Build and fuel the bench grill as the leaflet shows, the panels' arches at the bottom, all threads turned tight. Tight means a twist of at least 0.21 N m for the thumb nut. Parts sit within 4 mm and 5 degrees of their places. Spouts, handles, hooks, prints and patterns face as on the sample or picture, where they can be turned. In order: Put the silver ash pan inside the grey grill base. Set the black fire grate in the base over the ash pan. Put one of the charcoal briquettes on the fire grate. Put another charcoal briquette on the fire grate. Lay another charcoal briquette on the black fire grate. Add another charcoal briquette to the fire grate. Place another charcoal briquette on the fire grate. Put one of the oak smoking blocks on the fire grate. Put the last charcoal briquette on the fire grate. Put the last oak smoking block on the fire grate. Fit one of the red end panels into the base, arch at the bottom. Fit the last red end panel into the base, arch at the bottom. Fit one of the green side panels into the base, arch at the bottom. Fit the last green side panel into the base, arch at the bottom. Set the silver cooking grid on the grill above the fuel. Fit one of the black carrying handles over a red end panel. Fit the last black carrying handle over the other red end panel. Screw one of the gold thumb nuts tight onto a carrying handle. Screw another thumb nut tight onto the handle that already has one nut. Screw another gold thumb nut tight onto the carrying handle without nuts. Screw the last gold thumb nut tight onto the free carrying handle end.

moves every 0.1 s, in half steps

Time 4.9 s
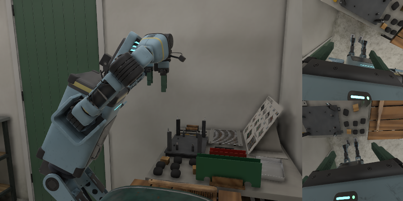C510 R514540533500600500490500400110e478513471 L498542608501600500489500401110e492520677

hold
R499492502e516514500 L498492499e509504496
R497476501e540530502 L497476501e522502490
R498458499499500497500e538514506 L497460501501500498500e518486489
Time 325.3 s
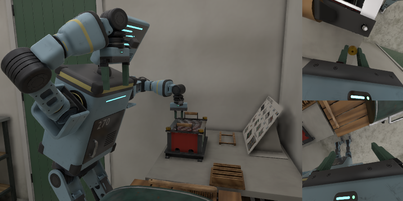C510 R470527459501600499458500409110e416510418 L546608644501600499401501515027e480551686

L497428485502428501500
L496444484502420501500e513504498
L497458482500416500500e516506496
L497468482500416500500
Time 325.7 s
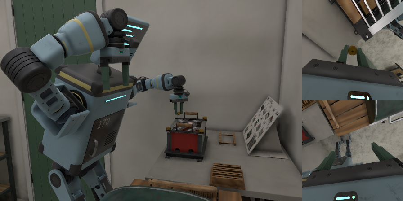C510 R470527459501600499458500409110e415509418 L545594641501600500409501459027e482552686

L496476484499416502500
L496480484499416502500
L496484484500416500500
L496486484500416500500
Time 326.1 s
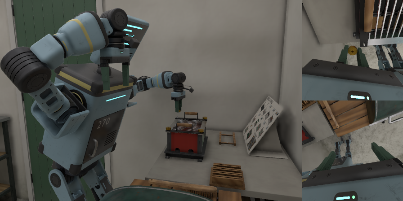C510 R470527459500600499458500409110e415509418 L544590637500600500443500418027e485550685

L496488484500416500500e511504497
L496488484500418500500
L497490482500418500500
L497490482500416500500
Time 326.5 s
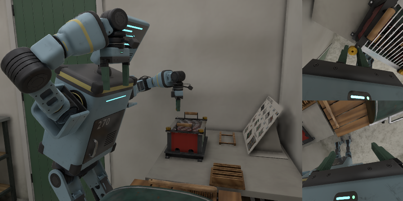C510 R470527459501600499458500409110e416510418 L543587633501600500509500400027e487550684

L496490484500416500500
L496492484500416500500
L497494485500422500500
L496498486500430500500
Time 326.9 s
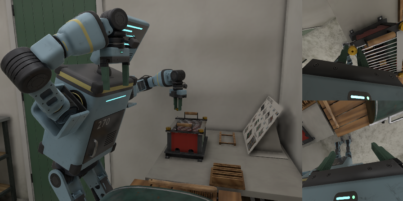C510 R470527459500600499458500409110e416510418 L542586630500600500564500423027e489549684

L497502489500446500500e508504498
L498504492500462500500e505506499
L499504497500480500500
hold
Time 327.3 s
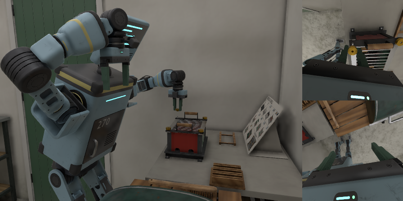C510 R470527459500600499458500409110e415509418 L541586628500600500583500445027e490550683

hold
L500500500500500500500
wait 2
L500510500
L500520500
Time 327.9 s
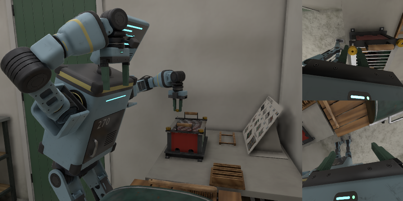C510 R470527459500600499458500409110e415509418 L541588628500600500584500446027e490550683

L500528500
L500532500
L500528500
L500522500
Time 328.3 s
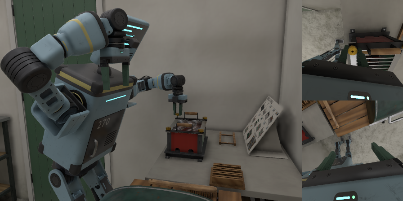C510 R470527459500600499458500409110e415509418 L542594628500600500584500446027e489550684

L500516500
L501514498500504500500
L501508498500522500500
L500504500500546500500
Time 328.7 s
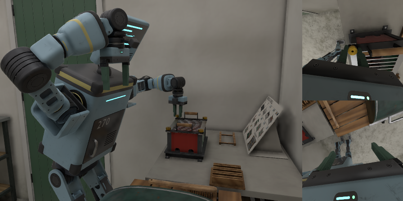C510 R470527459501600499458500409110e415509418 L542596628500600500577500437027e489550684

L500502500500576500500
L500502500500596500500
L500502500500604500500e503508499
L500500500500606500500
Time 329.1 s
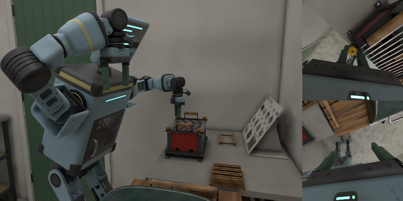C510 R470527459500600499458500409110e415509418 L542596628501600500529500404027e489550684

L500500500500608500500
L500500500500608500500
L500500500500606500500
L500500500501606498500
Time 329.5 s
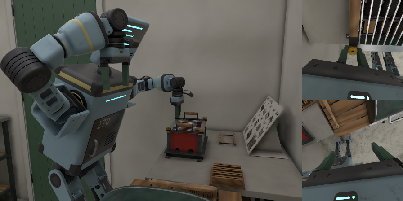C510 R470527459500600499458500409110e415509418 L542596628501600500444501417027e488550684

L500500500501606498500e500504500
L500500500500606500500
L500500500500606500500
L500500500501604498500
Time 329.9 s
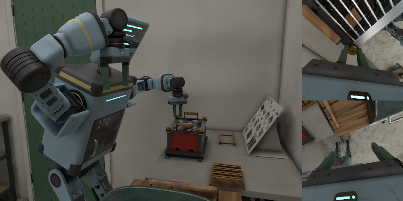C510 R470527459500600499458500409110e415509418 L542597628501600500402501481027e488550684

L500500500501606498500
L500500500501608498500e500506500
L500500500501608498500
L500500500501606498500
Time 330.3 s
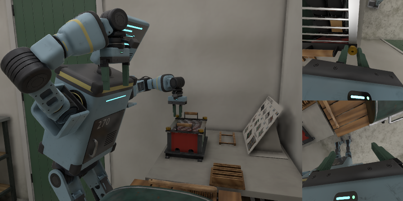C510 R470527459500600499458500409110e415510418 L541597628502600499412502548027e488551684

L500500500500604500500
L500500500500606500500
L500500500500606500500e499504502
L500500500500606500500
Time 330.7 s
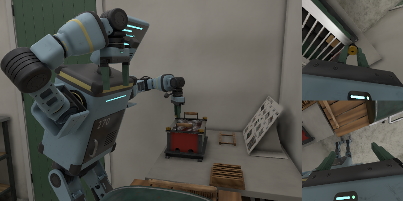C510 R470527459500600499458500409110e416510418 L541597628501600499471501596027e488550684

L500500500500606500500
L500500500500604500500
L500500500500590500500
L500500500500572500500e503504499
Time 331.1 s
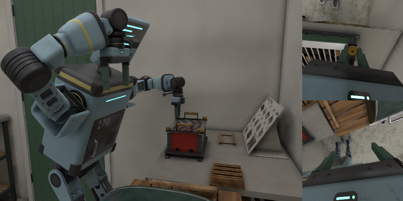C510 R470527459501600499458500409110e416510418 L541597628500600499543501590027e488550684

L500500500500540500500
L500500500500514500500
hold
hold
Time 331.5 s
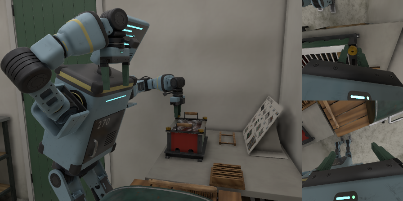C510 R470527459500600499458500409110e416510418 L541597628500600499558501581027e488551684

L501502498500484500510
L501502498503464499509
L500502500503436499500
L500500500500410500500
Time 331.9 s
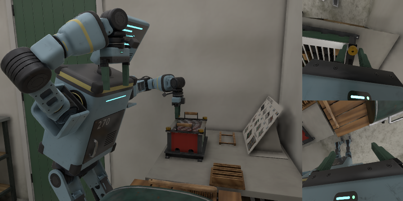C510 R470527459500600499458500409110e416510418 L541597628500600500536500593036e488550684

L500500500500398500500e502506501
L500500500500396500500
L501500498500394500500
L498500499500394500500
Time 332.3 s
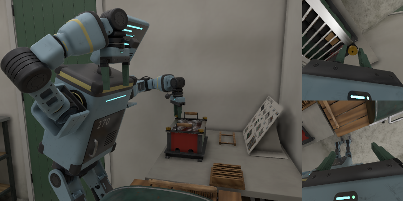C510 R470527459500600499458500409110e415509418 L541597628500600500452500588036e488551684

L500500500500394500500
L500500500500394500500
L500500500500394500500e499502502
L500500500500396500500
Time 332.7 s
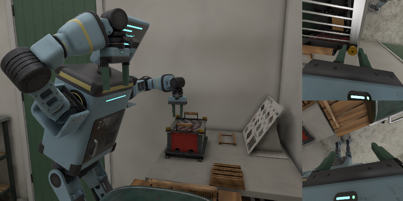C510 R470527459500600499458500409110e415509418 L541597628501600500407501538036e488550684

L500500500500396500500
L500500500500396500500
L500500500500396500500e503504499
L500500500500396500500
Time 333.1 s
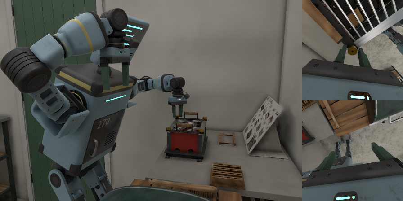C510 R470527459501600499458500409110e415509418 L541597628501600500411501454036e488550684

L502500501500396500500
L500500500500396500500
L500500500500396500500
L500500500500394500500e499502502
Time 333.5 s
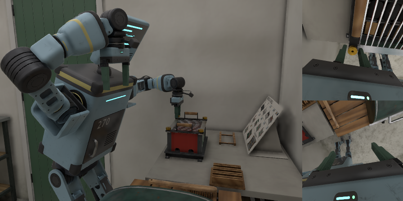C510 R470527459500600499458500409110e415509418 L541597628501600500469500405036e488550684

L500500500500396500500
L500500500500394500500
L500500500500396500500
L500500500498394499500e500506500
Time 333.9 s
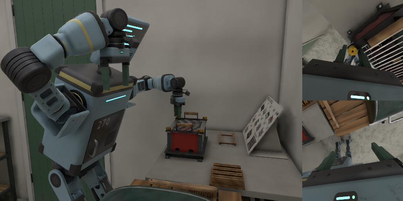C510 R470527459500600499458500409110e415510418 L541597628500600500536500407036e488550684

L500500500498396499500
L500500500500396500500
L500500500500396500500
L500500500500394500500
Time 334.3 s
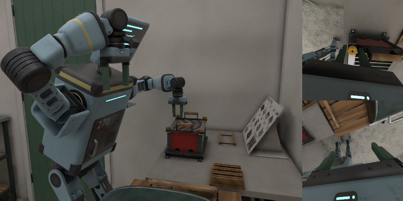C510 R470527459500600499458500409110e415509418 L542597628501600500594499467036e488550684

L500500500500394500500
L500500500500400500500e499502502
L500500500500422500500
L500500500500450500464
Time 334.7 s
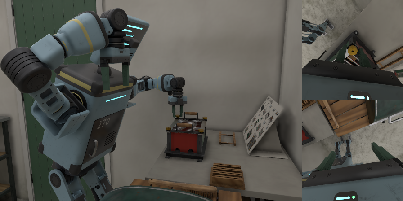C510 R470527459500600499458500409110e415509418 L541597628501600500597500526036e488550684

L500500500500478500500
L500500500500504500500
L500500500500546500500
L500500500500584500500
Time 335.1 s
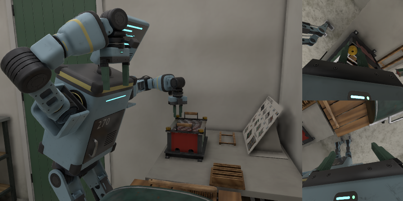C510 R470527459500600499458500409110e415509418 L541597628500600500599500514025e488550684

L500500500500600500500e499504502
L500500500500604500500
L500500500500606500500
L500500500500604500500
